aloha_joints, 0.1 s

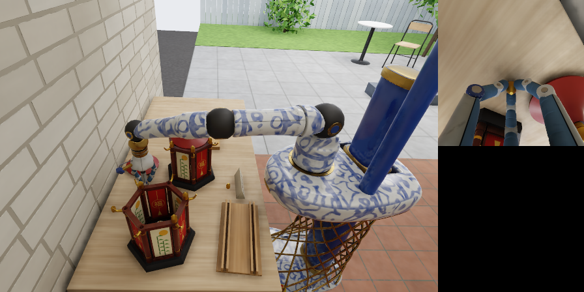R joints -5 85 -54 47 59 68 50, 669 -150 25, -1 -1 -100, 11 -99 1, 13, tips 0 -14 146, 12 7 146, -13 8 146. Torso joints 590. Base. Camera 523 616 765, -16 -79 -60, -99 16 4
[-0.087, 1.485, -0.943, 0.813, 1.033, 1.192, 0.873, 0.09, 0.000, -0.014, 0.146, 0.012, 0.007, 0.146, -0.013, 0.008, 0.146, 0.590, 0.000, 0.000, 0.000]

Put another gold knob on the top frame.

[-0.094, 1.459, -0.946, 0.829, 1.022, 1.207, 0.869, 0.00, 0.000, -0.008, 0.144, 0.006, 0.003, 0.143, -0.005, 0.004, 0.143, 0.590, 0.000, 0.000, 0.000]
